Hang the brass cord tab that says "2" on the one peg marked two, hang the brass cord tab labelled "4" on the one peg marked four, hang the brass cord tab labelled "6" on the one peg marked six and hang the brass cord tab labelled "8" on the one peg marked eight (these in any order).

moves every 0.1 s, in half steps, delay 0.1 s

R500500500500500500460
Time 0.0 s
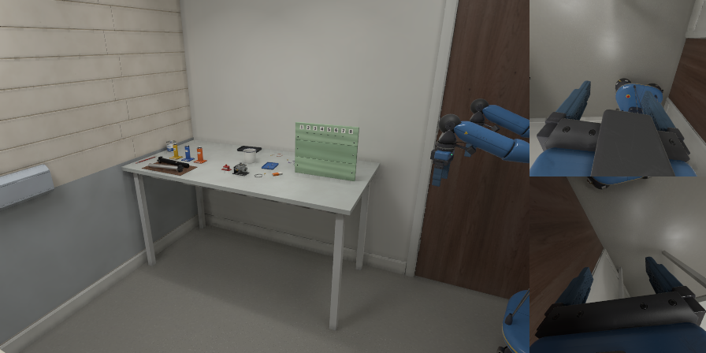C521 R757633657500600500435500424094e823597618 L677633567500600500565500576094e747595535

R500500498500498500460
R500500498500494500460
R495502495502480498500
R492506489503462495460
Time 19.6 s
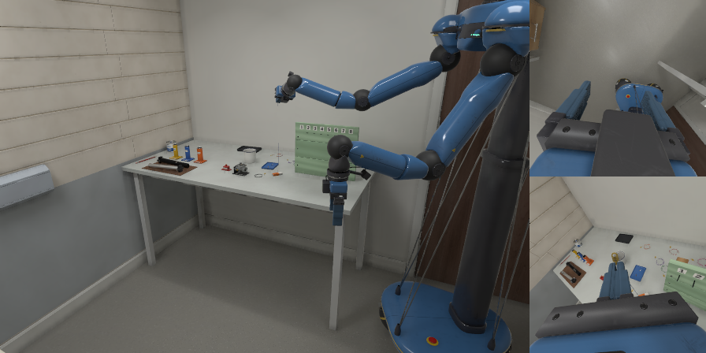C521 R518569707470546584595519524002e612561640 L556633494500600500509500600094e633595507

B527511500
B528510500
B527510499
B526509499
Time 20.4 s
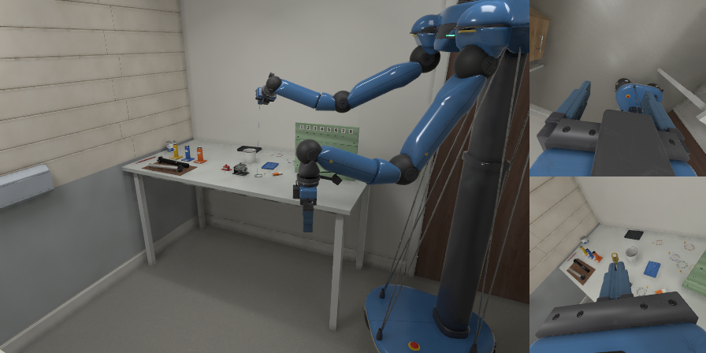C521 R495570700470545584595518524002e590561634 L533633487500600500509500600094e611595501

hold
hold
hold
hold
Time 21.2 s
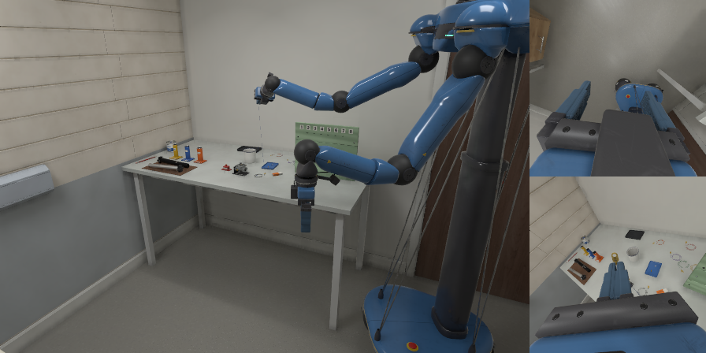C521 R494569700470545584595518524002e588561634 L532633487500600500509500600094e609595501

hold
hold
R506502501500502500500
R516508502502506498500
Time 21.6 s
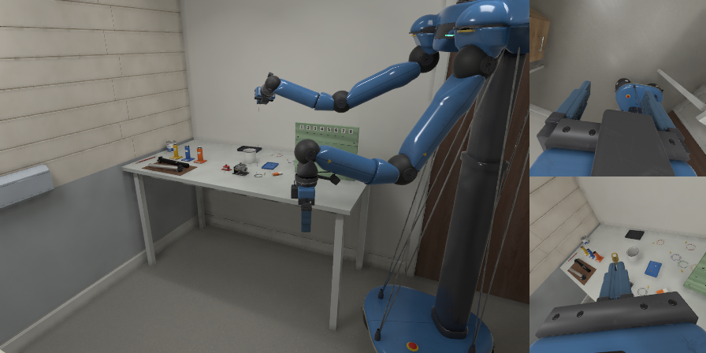C521 R494569700470545584595519524002e588561634 L532633487500600500509500600094e608595500

R539518502505516495500
R563528505509528495500
R592540507513538492500
R610550508514544488500
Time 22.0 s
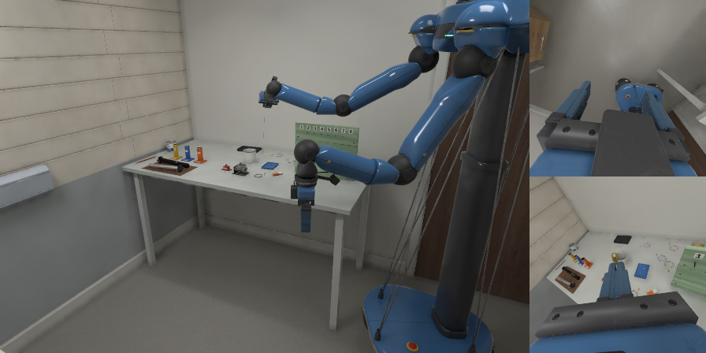C521 R505574701485542590598514510002e590565632 L532633487500600500509500600094e608595500

R614560505514544488500
R609570502514542488500
R599580499513538490500
R589588499511534490500
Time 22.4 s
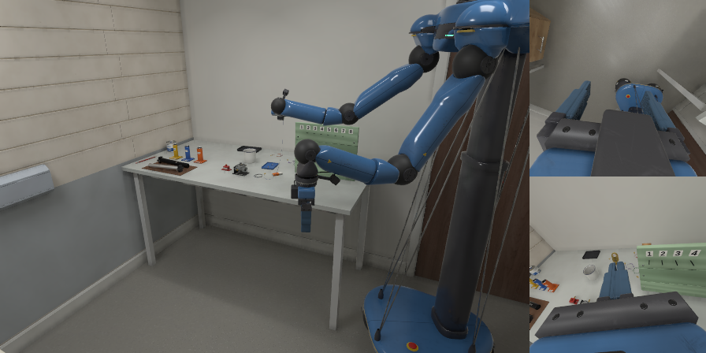C521 R529588702517532593598506480002e596575630 L532633487500600500509500600094e608595500

R585596498507530491500
R579596498505524491500
R571588504505520493500
R564576511503518493500
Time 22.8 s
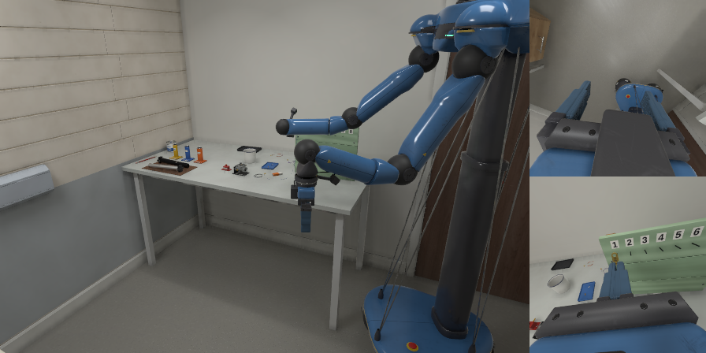C521 R547609701538525589592502460002e601580631 L532633487500600500509500600094e608595500

R545550516501514496500
R525528519
R510512511500502500500
R503504504
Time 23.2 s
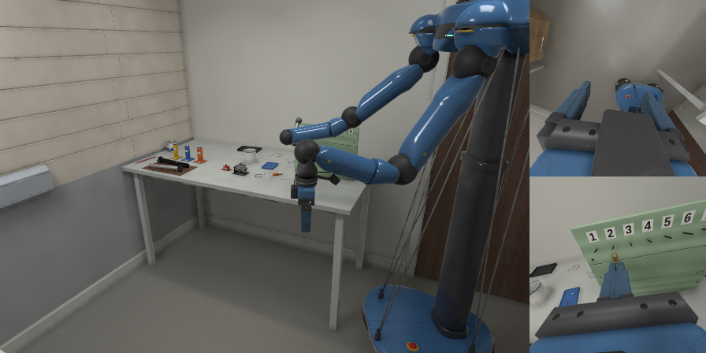C521 R555619705546522586588500453002e601579634 L532633487500600500509500600094e608595501

hold
hold
hold
hold
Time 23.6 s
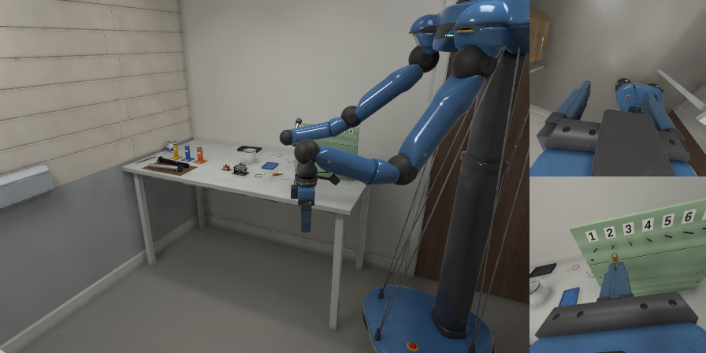C521 R555619705546522586588500453002e601578634 L532633487500600500509500600094e608595501

hold
hold
hold
R503502506
R504504514
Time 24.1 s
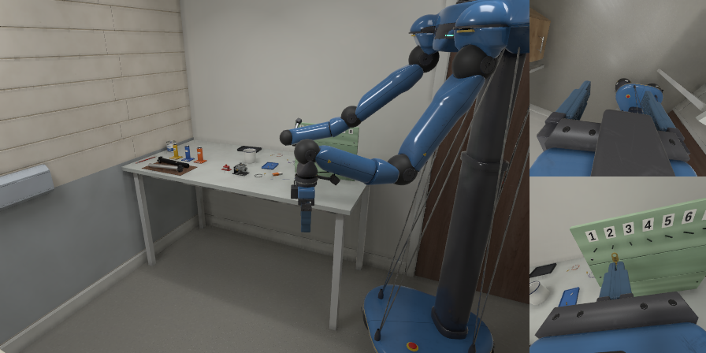C521 R555620705546522586588500453002e601578634 L532633487500600500509500600094e608595501

R505504521
R508506527
R508508529
R510508529
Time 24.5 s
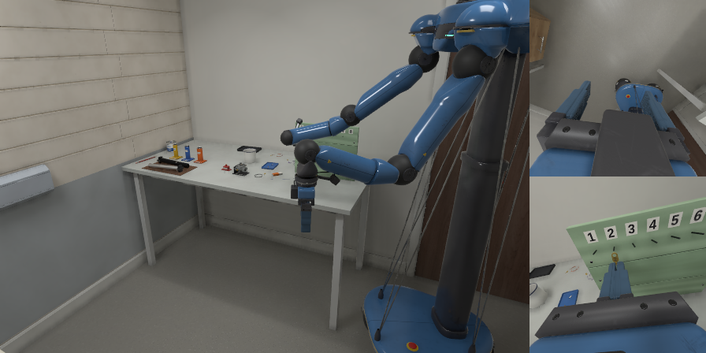C521 R557621710546522586588500453002e600577636 L532633487500600500509500600094e608595500

R509506523
R509506517
R508504513
R508502513
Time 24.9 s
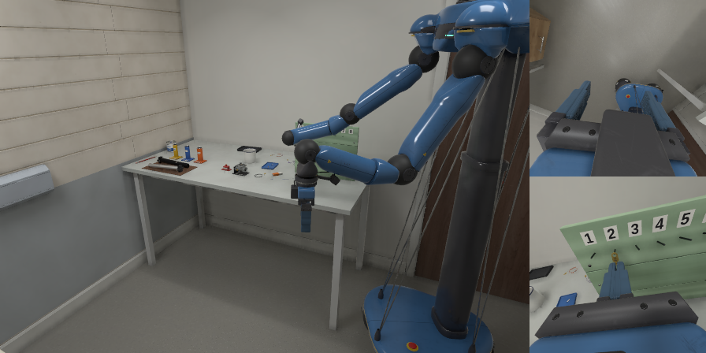C521 R559623715546522586588500453002e600576639 L532633487500600500509500600094e608595501

R508504515
R509506517
R508504515
R508504513
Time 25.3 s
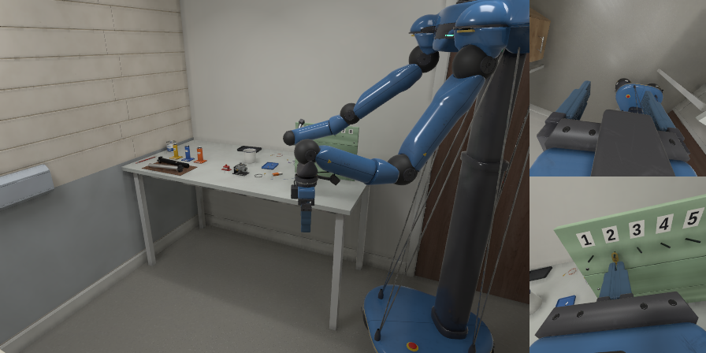C521 R561623718546522586588500453002e601576641 L532633487500600500509500600094e608595500

R505504509
R503502506
hold
hold
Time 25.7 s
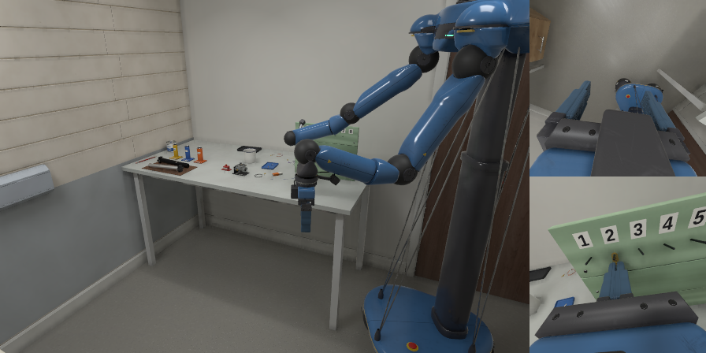C521 R562624720546522586588500453002e601576642 L532633487500600500509500600094e608595501

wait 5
R502500500500500500514
hold
R500498500
R500498500
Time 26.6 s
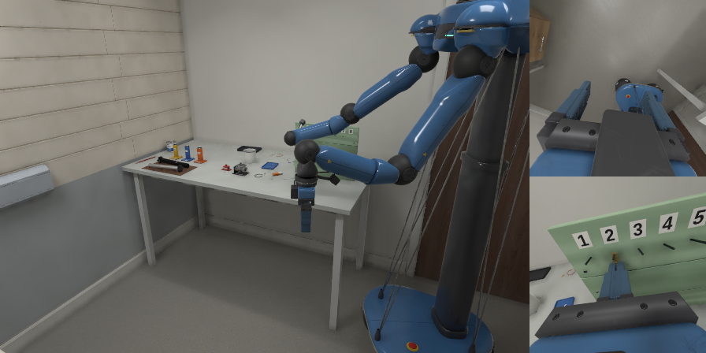C521 R562624720546522586588500453002e601576642 L532633487500600500509500600094e608595501

hold
hold
hold
hold
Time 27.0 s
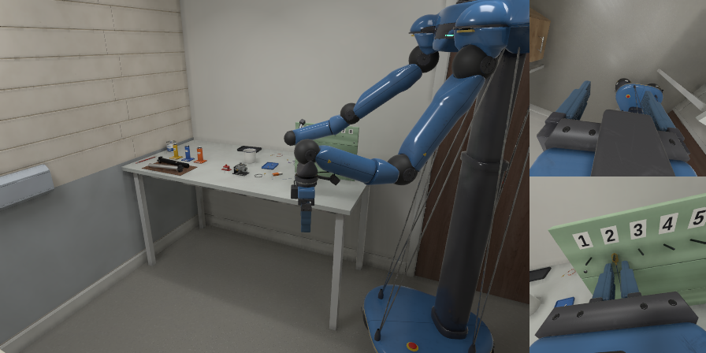C521 R562624720546522586588500453016e601576642 L532633487500600500509500600094e608595501

hold
hold
hold
hold
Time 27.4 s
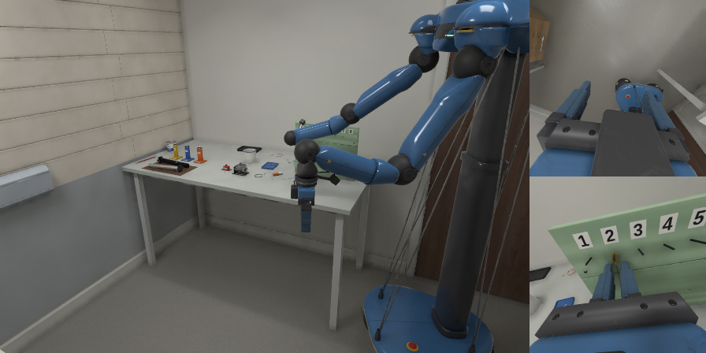C521 R562624720546522586588500453016e601576642 L532633487500600500509500600094e608595501

hold
hold
hold
hold
R497500494498502502500
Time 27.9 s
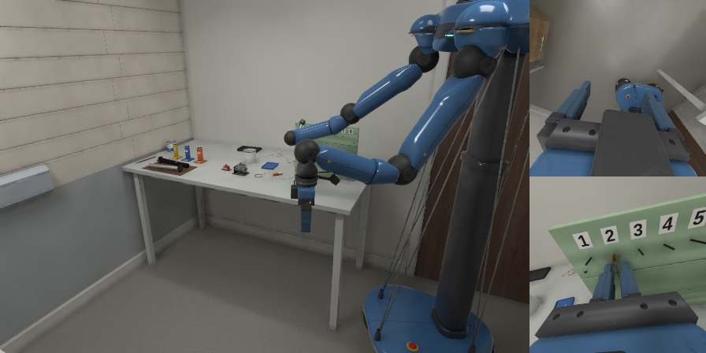C521 R562624720546522586588500453016e601576642 L532633487500600500509500600094e608595501

R494498485496502503500
R483488464492504503500
R471472452488506504500
R459442472484504500500
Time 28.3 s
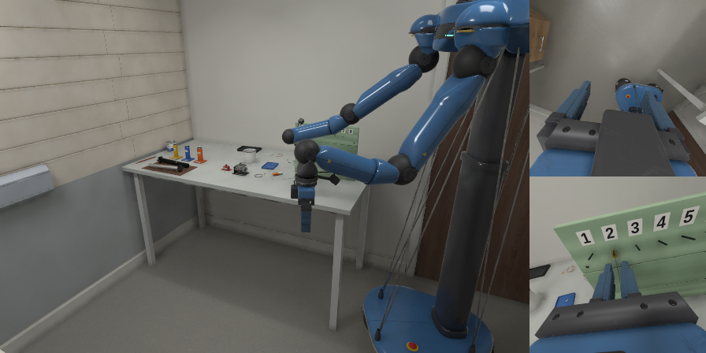C521 R559623714547527584587500451016e601576640 L532633487500600500509500600094e608595501

R454416503479500497500
R457408539473494498500
R469412563471492498500
R493414562470500500500
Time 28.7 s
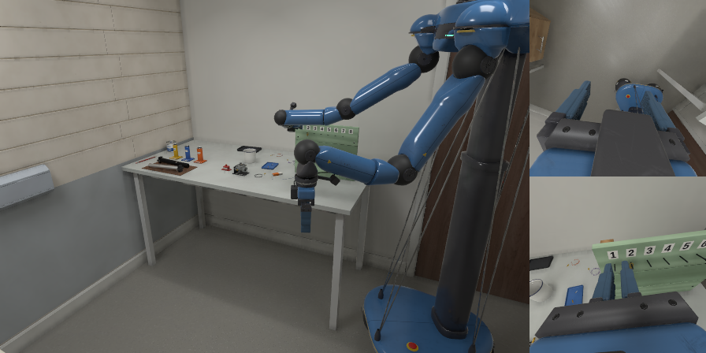C521 R549605717546541579588490453016e596571642 L532633487500600500509500600094e608595500

R515418544470508500500
R522436527478510501500
R520458513486510502500
R513478504492506501500
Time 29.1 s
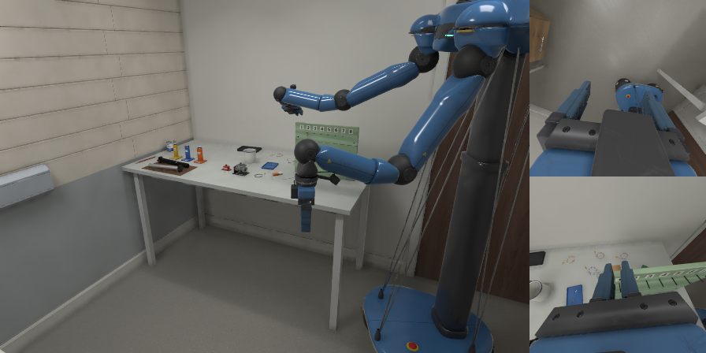C521 R552589726549555567586482452016e594562651 L532633487500600500509500600094e608595501

hold
hold
hold
hold
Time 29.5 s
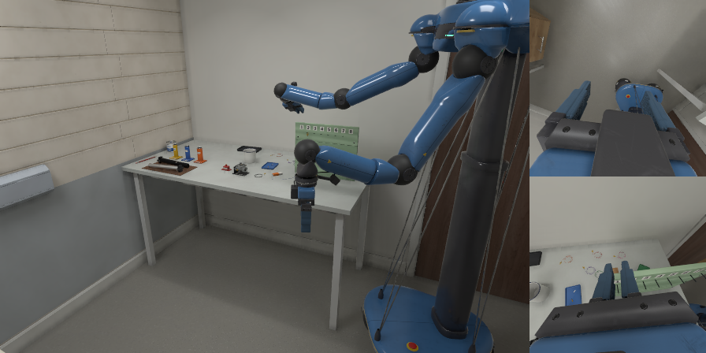C521 R553588727550557565585481451016e594561652 L532633487500600500509500600094e608595500

hold
B497499500
B486494500
B472488500
B461483501
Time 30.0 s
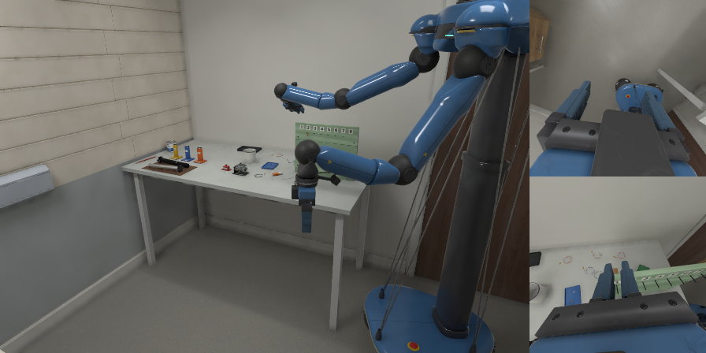C521 R554588727551557565585481451016e597561653 L534634487501600500509500600094e611595501

B455481501
B454480500
B459483500
B470487501
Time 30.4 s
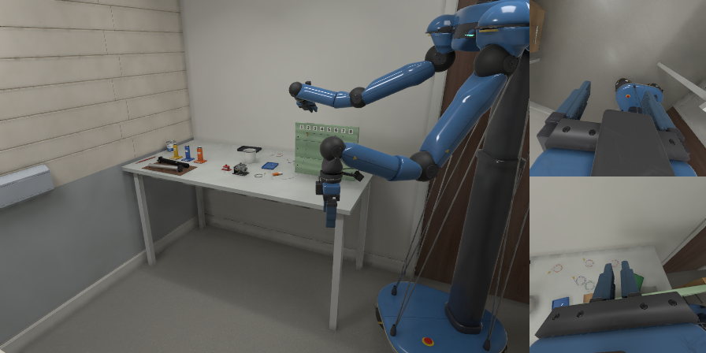C521 R576587734550557565585481451016e616561659 L555632494500600500509500600094e631595507

B484493500
B496496500
B502490500
B504478500
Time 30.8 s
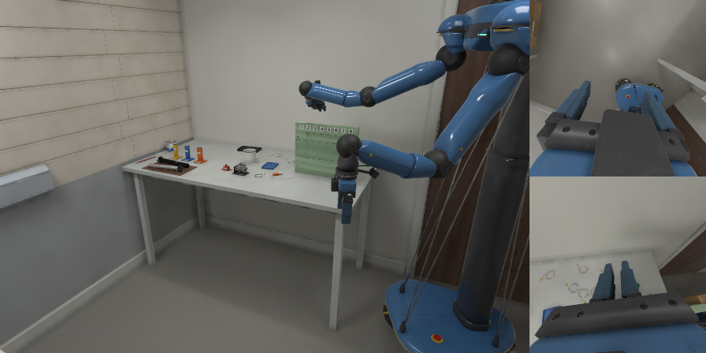C521 R584587737550557565585481451016e625561662 L564633497499600500509500600094e640595511

B504467500
R509506517498502500500 B505458500
B505449499
B506444500
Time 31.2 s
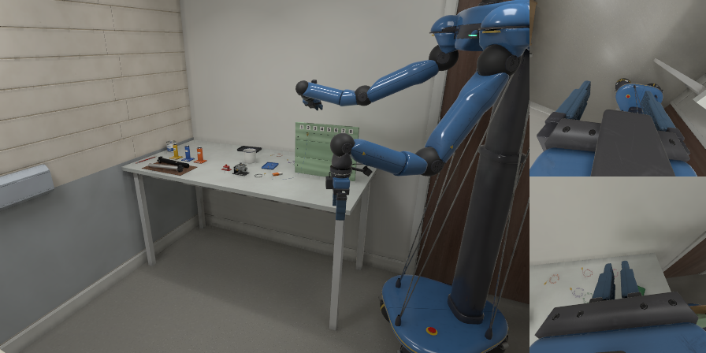C521 R582587749551557565585481451016e624560676 L563633509500600501509499600094e639595524

B507442500
B508441500
B508443500
R502498500 B507446501
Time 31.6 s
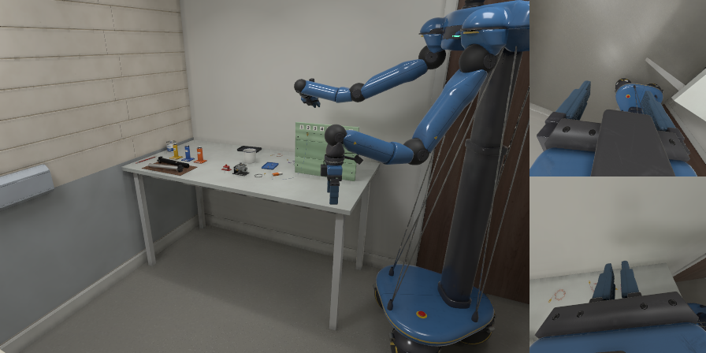C521 R582588776551557564585481450016e623560702 L562633537500600500509500600094e638595550

B505452500
B504460500
B504470500
B503481500
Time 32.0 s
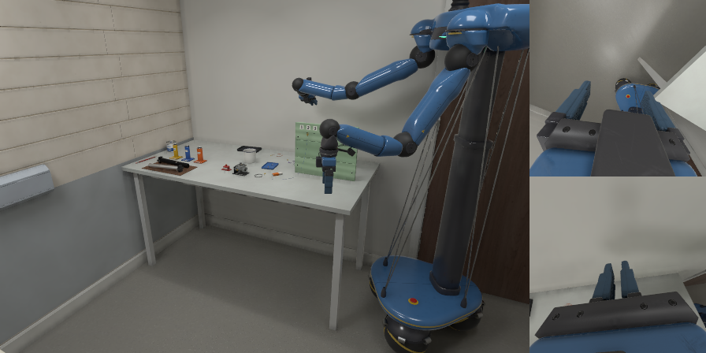C521 R581588799551557564585481450016e623560723 L562633559500600500509500600094e638595572

B501492500
hold
hold
hold
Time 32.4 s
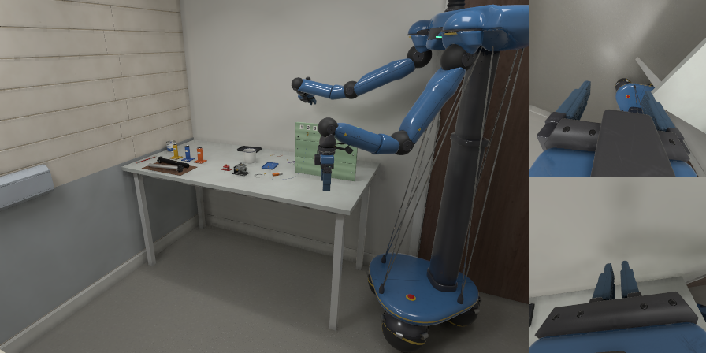C521 R581588803551557564585481450016e622560729 L561633563500600500509500600094e637595577

hold
hold
hold
hold
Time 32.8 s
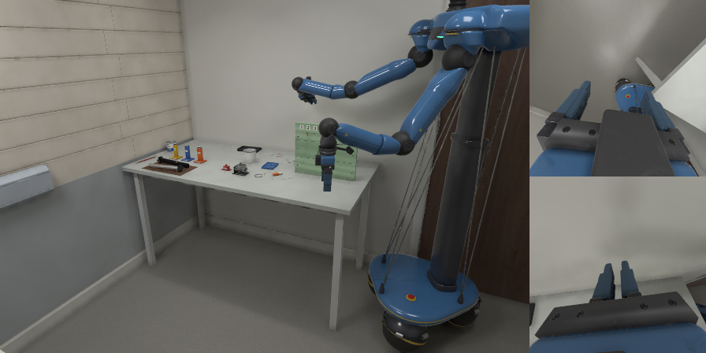C521 R581588803551557565585481450016e622560728 L561633563500600500509500600094e637595576

hold
hold
hold
R500508502e500508500 L500508502e500508500
